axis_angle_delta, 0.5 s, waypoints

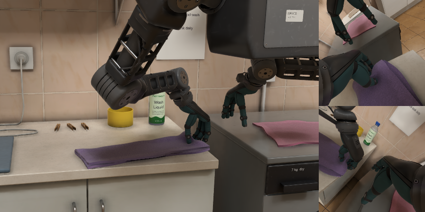R 347 -190 97, 2 0 -100, 100 -9 1, 95, tips 15 -8 124, 21 102 125, 4 102 125, -12 103 121. L 412 -80 17, 1 14 -99, 14 98 14, 22, tips 15 -26 124, 21 -73 126, 3 -52 127, -13 -50 122. Base. Camera -762 771 463, 83 -50 -22, -51 -86 3

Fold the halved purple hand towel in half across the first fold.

right position: 0.0 0.0 0.0; gripper: 9.6; thumb: 0.0 0.1 0.0; index: 0.0 0.0 0.0; middle: 0.0 0.0 0.0; ring: 0.0 -0.1 0.0
left position: 0.0 0.2 -0.5; rotation: 0.73 0.61 0.30 0.2; gripper: 0.0; thumb: 0.5 -4.3 -1.9; index: -0.1 2.9 -0.8; middle: 0.1 1.5 -0.9; ring: 0.0 -0.2 0.0
base: 0.0 0.0 0.0
